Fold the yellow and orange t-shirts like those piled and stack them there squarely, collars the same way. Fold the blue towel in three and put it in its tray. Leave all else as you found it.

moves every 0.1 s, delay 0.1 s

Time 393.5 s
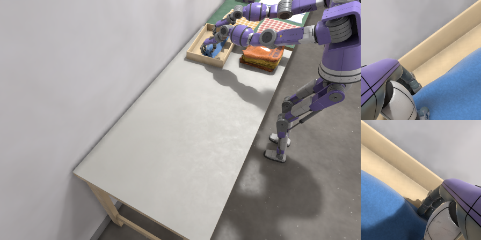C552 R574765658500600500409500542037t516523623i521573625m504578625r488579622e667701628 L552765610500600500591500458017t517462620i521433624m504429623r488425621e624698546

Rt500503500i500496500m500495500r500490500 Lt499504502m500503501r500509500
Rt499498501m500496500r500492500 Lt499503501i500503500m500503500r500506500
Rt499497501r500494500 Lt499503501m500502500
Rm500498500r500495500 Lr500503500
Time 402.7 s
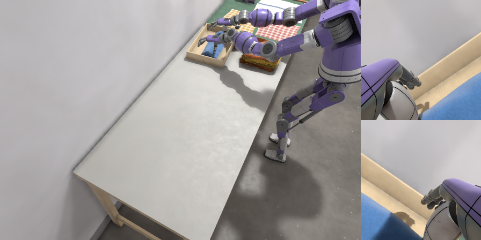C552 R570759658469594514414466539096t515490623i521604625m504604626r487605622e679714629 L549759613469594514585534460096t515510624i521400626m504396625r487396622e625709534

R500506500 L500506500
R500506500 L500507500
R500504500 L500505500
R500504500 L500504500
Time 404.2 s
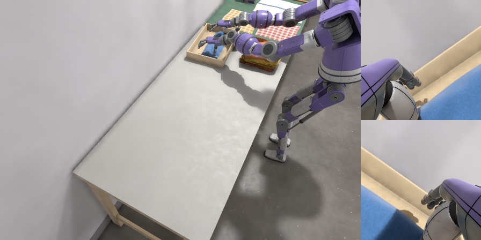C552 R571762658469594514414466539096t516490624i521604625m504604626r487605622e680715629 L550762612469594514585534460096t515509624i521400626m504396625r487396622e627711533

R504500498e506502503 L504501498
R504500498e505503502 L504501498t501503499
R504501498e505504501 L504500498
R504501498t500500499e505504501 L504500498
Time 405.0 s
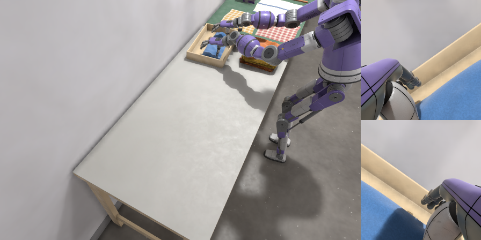C552 R575762656469594514414466539096t515493624i521604625m504604626r487605622e685718630 L554762610469594514585534460096t516510623i521400626m504396625r487396622e628714529

R504500498 L504500498t499502499
R504500498 L504501498
R504500498 L504501498t499501500
R504500498 L504500498t499500500
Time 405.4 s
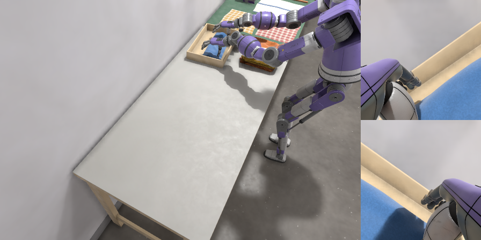C552 R577762655469594514414466539094t515495624i521604625m504604626r487605622e687719630 L556762609469594514585534460096t515510623i521400626m504396625r487396622e628715527

R503500499 Lt500499500
Rt501499500 Lt500498500
L500501500t501497501
hold
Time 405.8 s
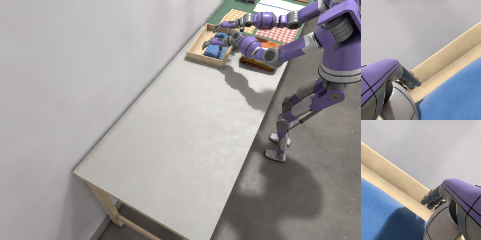C552 R577762655469594514414466539095t516495624i521604625m504604626r487605622e688720630 L556762609469594514585534460096t515508623i521399626m504396625r487396622e628716527

hold
R499497499 L500497501
R499494499499500498500 L500494501499500498500
R499491500498500496500t500498500 L499491500498500496500
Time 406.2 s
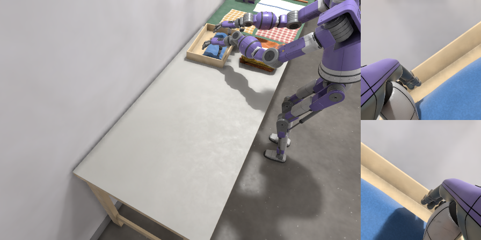C552 R577761654470595514414467539095t516494624i521604625m504604626r487605622e687719631 L556761609470595514586533460095t515507624i521399626m504396625r487396622e628715527

R500489500497500495500t499496500 L500489500498500495500t500502500
Rt499496499 L501493500t500503500
R500497500 Lt500503500
hold
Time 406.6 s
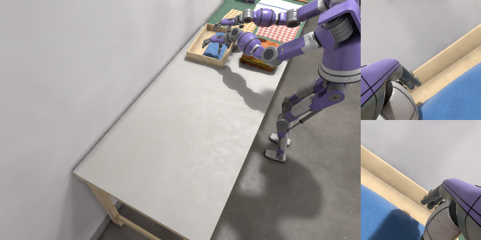C552 R577758654475596511413472540096t515489623i521604625m504604626r487605622e686717632 L557758609475596512587528460096t515510624i521399626m504396625r487396622e626713527

R500500500
Rt500505502i500496501m500498500r500498500 L500500500500500499500t500496501i500499500m500502500r500502500
R501500499500500498500t500510501i500490501m500492500r500492500 L500499500499500498500t499490501i500505500m500508500r500507500
R501498499499500497500t500513501i500487501m500489500r500488500 L501498500499500498500t499487501i500509500m500512500r500511500
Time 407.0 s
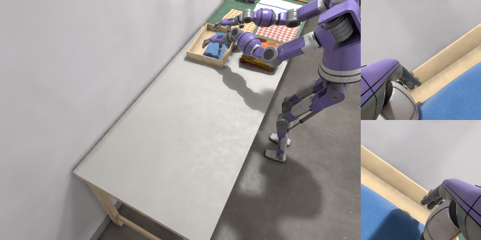C552 R578758654476596511412473540091t515494625i521599626m504602626r487602622e686717632 L557758609476596511587527459092t515506625i521400626m504398625r487399622e626713527

R501496498498500496500i500490500m500489500r500489500 L502496500498500496500t500489500i500510500m500512500r500511500
R502496498497500495500i500491499m500489500r500489500 L503496500497500494500t500491499i500509499m500512500r500511500
R503495497497500493500t500501498i500491499m500488499r500488500 L504495500497500493500t500491500i500509500m500512500r500511500
R504497497497500492500t500487498i500490500m500488500r500488500 L505497499497500493500t500490500i500510500m500512500r500511500
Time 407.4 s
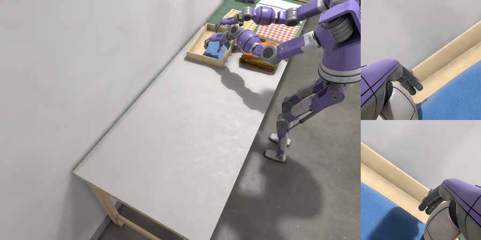C552 R579756653483598508411482541066t515505625i521585625m504586625r487586622e684715633 L558757609484598508589518459063t515492624i520414626m504414626r487413622e625711529

R503497497497500492500t500501500i500496500m500498500r500494500 L504497499497500493500t500496500i501504500m500505500r500504500
R503498498497500493500t501521499i500490499m500496499r500496500 L504498499496500492500t500498500i501503500m500504500r500505500
R504499497496500493500t500504499i500497500m500497500 L505499498496500492500t500498500i500503500
R505500497496500492500t500501499i500499500 L505499498497500492500t500497500
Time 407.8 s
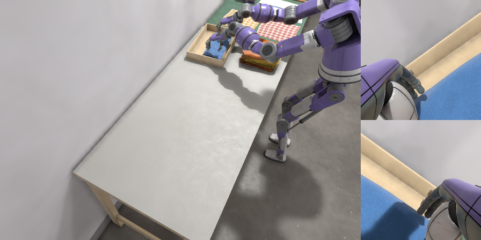C552 R581756651496600502409495542053t515510625i521576625m504579625r487578622e681712633 L561756608496600502591504458050t515486625i521421626m504422626r487421622e623708531

R506500497496500492500t499499499 L505500497497500492500t501481497i499511498m500506498
R506500498497500492500t500504499 L505500497496500492500t500497500i500502500m500501500
R505500499497500492500t500505500 L505500498496500493500t500503500i500499500m500499500e495491505
R504501498497500492500t500504500i500498500m500499500 L504501498497500493500
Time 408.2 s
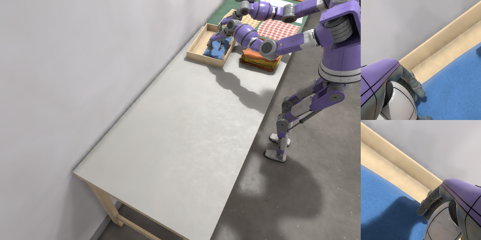C552 R584756650506600497409507542051t515511624i521578625m504578625r487578622e677709633 L563756607506600497590493458041t515480624i521424625m504424625r487422622e622705533

R502501498497500493500t501520498i500489499m500494499 L502502498497500493500
R501502499497500494500t500502500i500501500m499500500 L501501500497500494500
R500503500498500496500t500499500i500503500m500501500 L500503500498500496500
R500506500499500498500 L500506500499500497500
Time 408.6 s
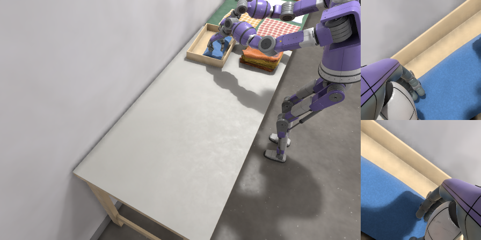C552 R585757650515599493410517541043t515519624i521576625m504576625r487578622e674706632 L564757606515599493589484458047t515484624i521423625m504422625r487422622e621702536

Rm500501500
hold
hold
R499504501 L499504500
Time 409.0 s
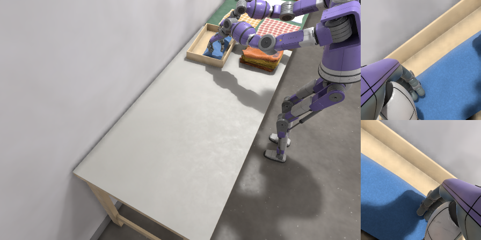C552 R585758650515599493410517541046t515516624i521577625m504577625r487578622e673706632 L564758606516598493589483458047t515484624i521423625m504422625r487422622e621702537

R498507501 L498507500
R497508501 L497508501
R496508502 L496508502
R495508503 L496508503
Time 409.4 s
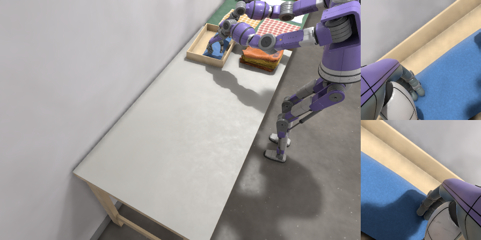C552 R583761650516599493410517541046t515516624i521577625m504577625r487578622e671705631 L563761607516598493589482458047t515484624i521423625m504422625r487422622e622701540

R495508502 L495508503
R495507502500500500500 L495507502
R496506502 L496506502
R497504501 L497504501
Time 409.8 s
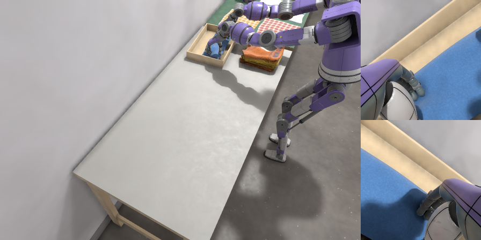C552 R582764651516598493410517541046t515516624i521577625m504577625r487578622e668702629 L561764608516598493589482458046t515484624i521423625m504423625r487422622e623698544

R497503501 L498503501
Ri500501500m500501500 L498503501i501499500
Li501498500m500499501r500499499
Ri500502501r500501500 Lm500498501
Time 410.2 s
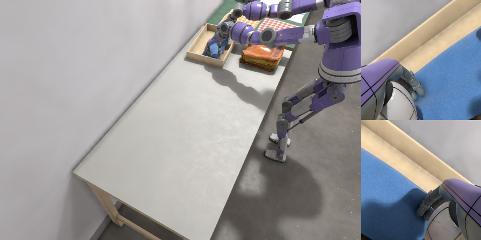C552 R581764651516599493410517541045t515516624i521577625m504577625r487578622e667701628 L561765608516598493589483458046t515484624i521424625m504424625r487423622e623697546

Rm500502501
R500500501 L500501500i500497500
R500496501 L500496500
R500492500 L500491499500501500500m500498500r500499501
R500487500 L499485498500502500500r500499501
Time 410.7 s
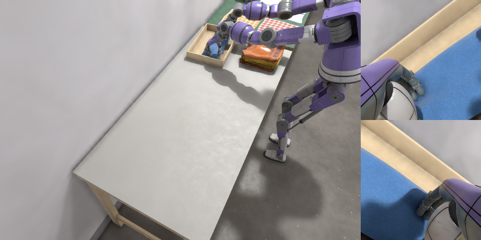C552 R581763652516599493410517541047t515516624i521578626m504578626r487578622e668701629 L561763608516599493589483458048t515484624i521422625m504422626r487422621e622698544

R500484500 L498479497500503500500i500500501
R500485500500500501500i500500499m500499499 L496475492500505501500i500501500m500501500r500501500
R500488500501500502500 L493475485501507501500
R500491500501500502500 L489481480501508502500i500501500
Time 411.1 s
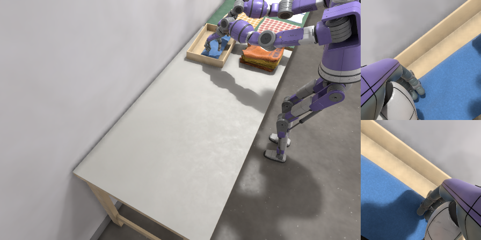C552 R581757652514599493410516541047t515516624i521578625m504578625r487579622e669702631 L559754606514599492587484453048t515484624i521422625m504422625r487421622e619699537

R500493499501500502500 L487488477501508502500
R500495499 L487495475501508501500
R501496500501500501500 L487498474502508501500
R501497501501500502500 L486499473502509502500
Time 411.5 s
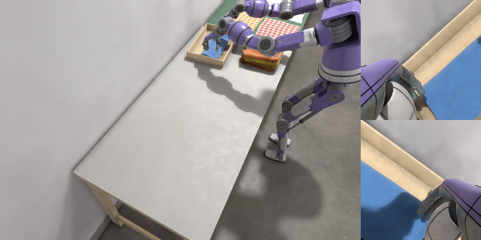C552 R581754651512599495410513541047t515516624i521578625m504577625r487579622e671704632 L554749596510599493581488442047t515484624i521422626m504422625r487422622e616700526

R500498500 L485499472502509502500
R500497500500500501500 L485500471501508501500
R500497500500500501500 L486501472501508501500
R500499500500500501500 L486502473501508501500
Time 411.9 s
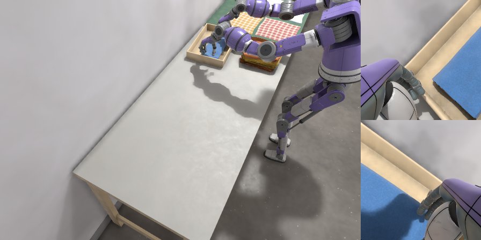C552 R581753652510599496410511541047t515516624i521578625m504577625r487579622e672705632 L546749582506600494572491431047t515484624i521422626m504422625r487422622e614700517

R500499500 L487504473501507501500
R500499500501500501500 L488504476501506501500
R500499500 L489505478500506500500
L491504483500505500500
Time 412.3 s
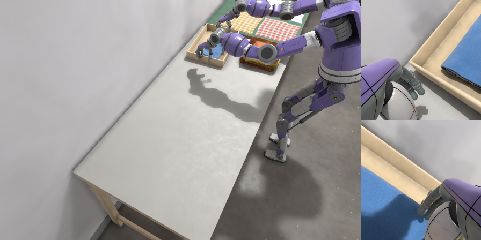C552 R581752652508600496409509542047t515516624i521578625m504577625r487579622e673705633 L541751573505600495565493425047t515484624i521422626m504422625r487422622e613699513

L494502489
L497502494500501500500
hold
hold
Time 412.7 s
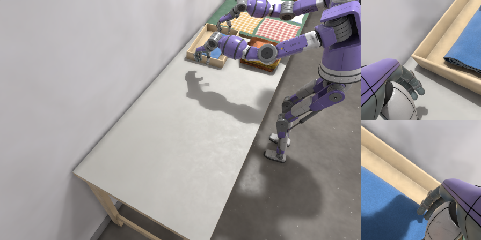C552 R581752652508600496409509542047t515516624i521578625m504577625r487579622e673705633 L539752568505600495562493422047t515484624i521422626m504422625r487422622e613698512

hold
hold
hold
R501500500t500502500i500499500r500498500 L502499504500499500500t500497500i500502500m500501500r500501500
Rt500511499i500494500m500498500 L505497508500498500500t500490499i500506499m500503499
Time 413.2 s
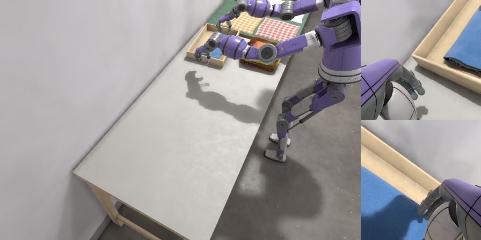C552 R581752652508600496409509541046t515516624i521578625m504577625r487578622e673705633 L539751569505600495563493423047t515484624i521422626m504422625r487422622e613699512

R501500500t500503500i500499500m500500501 L508496513500496500500t500496500i500503500m500502500r500501500e501501499
R502499500t501511499i500494500m500496500 L511495517499494500500t500502500i500499500
R502499500499500499500t500495500i500502500m500499500 L512495521499493500500i500498500m500499500
R502500500 L514496523500493499500t500503500
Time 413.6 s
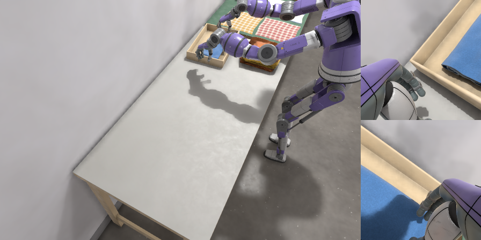C552 R582752652509600496410510542034t516525624i521573625m504575625r487577622e674705633 L544750576505600494569492428043t515482624i521424625m504424625r487423622e614700513

R502498500m500501500 L515497525500492499500
R503498500m500501500 L515498524499491499500
R503498500500500499500 L516500525499491498500
R504498501 L515500526499491498500
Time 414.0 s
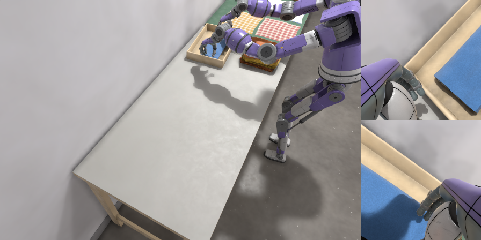C552 R583752651510599495410511541043t515518624i521577625m504576625r487577622e674706633 L551749586508600494577490437044t515482624i521424625m504423625r487423622e615701519

R503497501 L515500526498491499500
R503497501 L515500525498491499500
R504498500499500499500 L515501523499491498500
R505500499499500498500 L516503521499491498500
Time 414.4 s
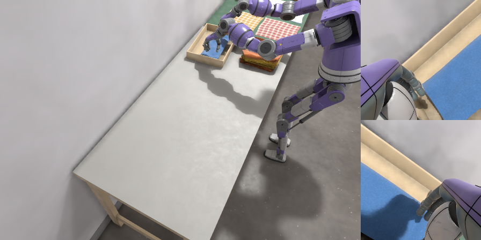C552 R584750652511599495410512541043t515518624i521577625m504576625r487577622e675706634 L557749597511599493585487449044t515482624i521424625m504423625r487423622e618701528

R505504498499500497500 L518507520498492497500
R506509497498500495500 L519512517498494496500
R505516497497500495500 L515519510498496496500
R503521497498500496500 L509524503498498497500
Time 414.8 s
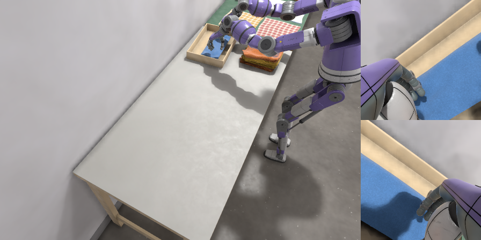C552 R587754651516598492411518541043t515518624i521577625m504576625r487577622e675706634 L565754604517598492589481458044t515482624i521424625m504423625r487423622e621702535

R502524498499500497500 L503525500499499498500
R501523500 L501523500
R500517500 L500517500
R500512500 L500512500
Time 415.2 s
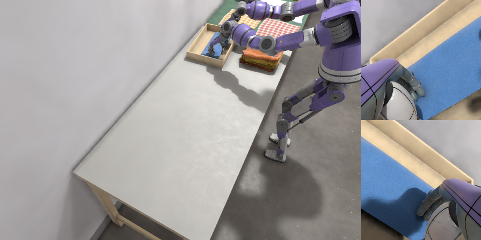C552 R588763650519598491411521541043t515518624i521577625m504576625r487577622e673707631 L566764604519598491589479459044t515482624i521424625m504423625r487423622e623704538

R500506500 L500505500
hold
L500501500
Ri500500501 Li500499500
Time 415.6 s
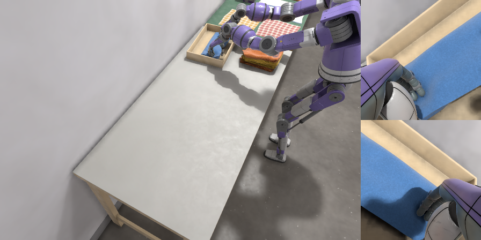C552 R587765650519598491411521541043t515518624i521576625m504576625r487577622e673707631 L566765604519598491589479459044t515482624i521424625m504424625r487423622e623704538

hold
R500501501m500501501 L499500500
R498501501500500500500t500500501 L498501501500500501500m500501501
R496502502501500501500 L496501502501500502500
R495502503501500503500 L494501503501500502500i500499501m500500501
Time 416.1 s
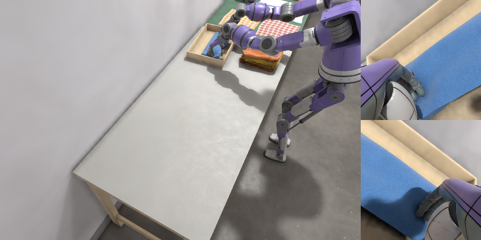C552 R587765650518598492411520541043t515518624i521575626m504575625r487576622e673707631 L566765604518598492589480459043t515482624i521424625m504424625r487423622e623704538

R494502503501500504500r500501500 L493501503502500503500
R494502504502500505500i500502500 L493501504502500505500
R494503503503500505500m500502501 L494502502502500506500m500499500
R495503503503500505500i500503500 L494502503503500506500i500499500
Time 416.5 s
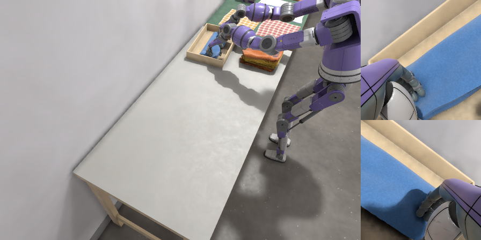C552 R584765652512599495410513541042t515518625i521575626m504575625r487577622e674708630 L563765606512599494590487458043t515482624i521424626m504424626r487423622e624704538

R495503503502500506500m500502500 L494503502503500506500
R495503503503500507500e507505504 L495502503503500506500
R496503503503500506500m501503500e507505504 L496502502503500506500m500499500
R497504503503500506500 L496503502503500507500
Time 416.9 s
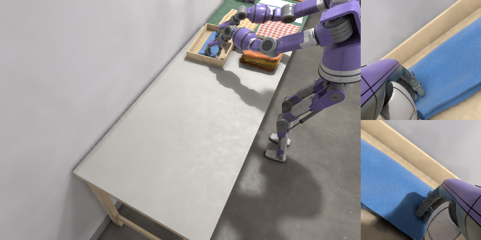C552 R582766653503600499409503541043t515518625i521576626m504576625r487577622e676710631 L560766607503600499591497458043t515482624i521424626m504424626r487423622e625707536

R497504502503501506500 L497503501503500507500e500505493
R497503502503500507500 L497502501503500506500i500499499
R498503501503500507500i500502499m500501500 L497503501503500506500
R499504501502500506500 L498504501503500506500
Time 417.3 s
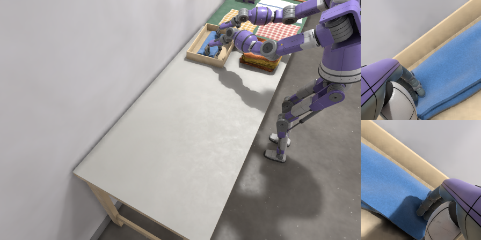C552 R580767654493600503409492541044t515518625i521577626m505577625r487577622e680713631 L558767608493600503590507458044t515482624i521424625m504424625r487423622e625709533

R499503501502500506500 L499502501503500506500i500499500
R499503501502500505500m499501501 L499503501502500505500
R499503500502500504500i500500501 L499503501501500504500
R499502501m499500501 L500501501501500503500m500498499
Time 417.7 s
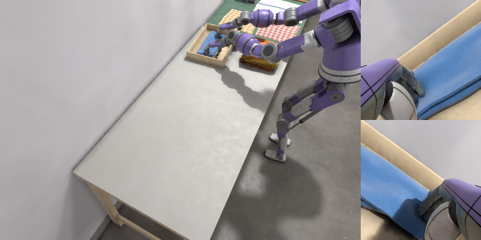C552 R579767654485599507410483541044t515518625i521577624m504577625r487577622e683715631 L558768608485599507589517458044t515482624i521424625m504424625r487423622e627711531

L500501500i500499501
R500502501500500500500 Lm500499500
Rr501499500 Li500500501
Li500501500m500501501
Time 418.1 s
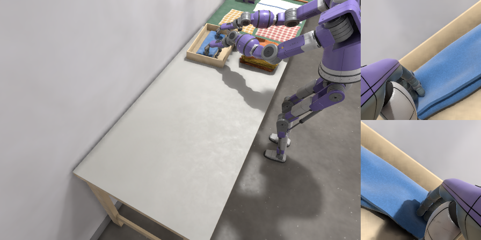C552 R579767654483598508411482541044t515518625i521576625m504576626r488577622e683716631 L558768608483598508589519458045t515482624i521423626m504423625r487423622e627712531

R500501501500500501500m500500499
R501500500502500505500i501500500
R502498500504500509500r499500500
R501497501505500511500 Lt500500501
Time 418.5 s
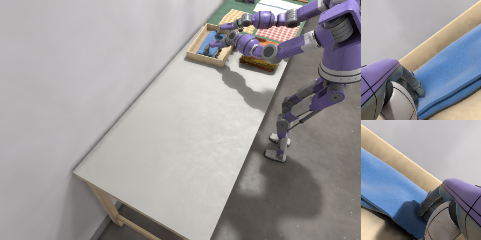C552 R579767654476597510412474540044t515518625i522576625m504576625r488576622e686718630 L558768608483598508589518458044t515483624i521424626m504424625r487423622e627712531

R499497501506501512500
R496498501504500508500i499500500
R495499502
R493500504499500497500
